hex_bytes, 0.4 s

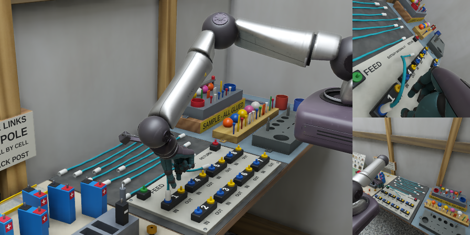R 17 613 1159, 15 99 7, 37 -12 92, 11, tips 15 28 124, 15 65 125, 6 43 70, -10 40 65, -22 40 56. Base. Camera 714, 1 35 94, 100 -3 0

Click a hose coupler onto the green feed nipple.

7E7B4B8686CC6744D1DED8008008008008008008037FE82A8017FF80D8017FC82A800800800
